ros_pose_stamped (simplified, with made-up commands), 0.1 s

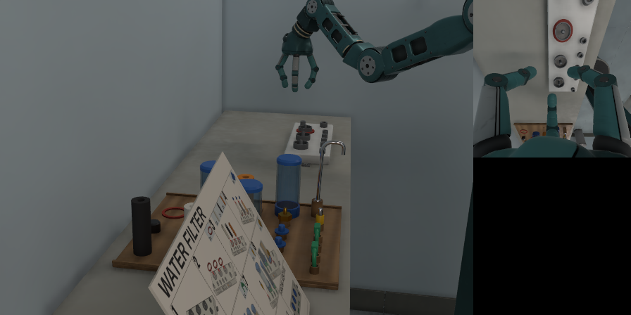R 638 228 195, -1 0 -100, -83 -56 1, 59, tips 0 -38 152, 33 19 152, -33 19 152. Base. Camera -1048 910 554, 91 -27 -31, -28 -96 1
pose: {position: {x: 0.6378, y: 0.2277, z: 0.1947}, orientation: {x: 0.884, y: -0.467, z: -0.003, w: 0.002}}
gripper: {position: 0.0592}
thumb: {thumb_x: 0.0000, thumb_y: -0.0383, thumb_z: 0.1524}
index: {index_x: 0.0326, index_y: 0.0188, index_z: 0.1524}
middle: {middle_x: -0.0327, middle_y: 0.0189, middle_z: 0.1522}
base: {forward: 0.0000, left: 0.0000, turn_left: 0.000}

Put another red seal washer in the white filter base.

pose: {position: {x: 0.6381, y: 0.2275, z: 0.1946}, orientation: {x: 0.884, y: -0.467, z: -0.003, w: 0.002}}
thumb: {thumb_x: 0.0000, thumb_y: -0.0384, thumb_z: 0.1524}
index: {index_x: 0.0323, index_y: 0.0189, index_z: 0.1524}
middle: {middle_x: -0.0322, middle_y: 0.0192, middle_z: 0.1525}
base: {forward: -0.0025, left: 0.0000, turn_left: 0.007}
